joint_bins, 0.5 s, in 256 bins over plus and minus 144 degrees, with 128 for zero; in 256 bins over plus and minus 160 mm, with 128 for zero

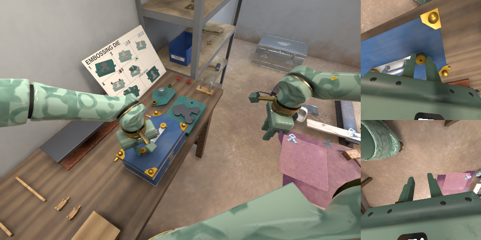R joints 87 87 -110 120 -127 81 -45, 310 -417 1017, 0 0 -100, 85 -53 0, 31. L joints 94 0 -128 82 -99 62 -111, 423 -1 961, 0 0 -100, -13 99 0, 24. Torso joints 470. Base. Camera 100 -27 1501, 59 -21 -78, -34 -94 0

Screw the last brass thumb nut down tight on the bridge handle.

128 128 128 128 128 128 128 72 129 127 127 128 129 127 94 90 128 128 128 128
